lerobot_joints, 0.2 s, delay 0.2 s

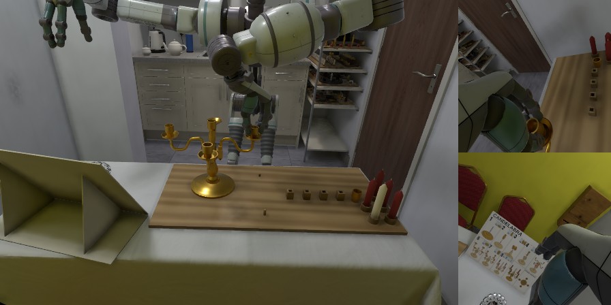R joints 32 97 14 114 89 -72 26, 605 -509 484, 0 0 -100, 100 0 0, 119, tips 21 -14 152, 30 130 154, 6 130 155. L joints 127 22 -110 98 117 -103 -149, 605 50 236, 2 -3 -100, 75 -66 3, 21, tips 20 -36 153, 34 -77 154, 8 -78 154. Torso joints 455. Base. Camera 1419 96 565, -88 -13 -46, -16 99 1
{"right_j1.pos": 32.4, "right_j2.pos": 96.8, "right_j3.pos": 13.8, "right_j4.pos": 113.7, "right_j5.pos": 88.8, "right_j6.pos": -72.5, "right_j7.pos": 26.4, "right_grip.pos": 100, "right_thumb_x.pos": 21.3, "right_thumb_y.pos": -13.6, "right_thumb_z.pos": 151.9, "right_index_x.pos": 29.9, "right_index_y.pos": 129.6, "right_index_z.pos": 153.6, "right_middle_x.pos": 5.7, "right_middle_y.pos": 130.3, "right_middle_z.pos": 154.5, "left_j1.pos": 126.5, "left_j2.pos": 22.1, "left_j3.pos": -109.6, "left_j4.pos": 98.3, "left_j5.pos": 116.9, "left_j6.pos": -103.3, "left_j7.pos": -148.6, "left_grip.pos": 18, "left_thumb_x.pos": 20.4, "left_thumb_y.pos": -36.2, "left_thumb_z.pos": 153.0, "left_index_x.pos": 34.2, "left_index_y.pos": -76.7, "left_index_z.pos": 154.1, "left_middle_x.pos": 7.9, "left_middle_y.pos": -78.2, "left_middle_z.pos": 154.4, "t1.pos": 455.0, "forward.pos": 0.0, "left.pos": 0.0, "turn_left.pos": 0.0}

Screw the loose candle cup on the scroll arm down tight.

{"right_j1.pos": 32.4, "right_j2.pos": 96.8, "right_j3.pos": 13.8, "right_j4.pos": 113.8, "right_j5.pos": 88.8, "right_j6.pos": -72.5, "right_j7.pos": 26.5, "right_grip.pos": 100, "right_thumb_x.pos": 21.2, "right_thumb_y.pos": -13.5, "right_thumb_z.pos": 151.9, "right_index_x.pos": 30.0, "right_index_y.pos": 129.5, "right_index_z.pos": 153.6, "right_middle_x.pos": 5.7, "right_middle_y.pos": 130.2, "right_middle_z.pos": 154.5, "left_j1.pos": 125.1, "left_j2.pos": 28.1, "left_j3.pos": -108.8, "left_j4.pos": 95.3, "left_j5.pos": 129.8, "left_j6.pos": -91.3, "left_j7.pos": -120.8, "left_grip.pos": 25, "left_thumb_x.pos": 20.3, "left_thumb_y.pos": -32.2, "left_thumb_z.pos": 152.9, "left_index_x.pos": 34.3, "left_index_y.pos": -81.4, "left_index_z.pos": 154.1, "left_middle_x.pos": 8.0, "left_middle_y.pos": -83.4, "left_middle_z.pos": 154.4, "t1.pos": 455.0, "forward.pos": 0.0, "left.pos": -0.2, "turn_left.pos": 0.0}
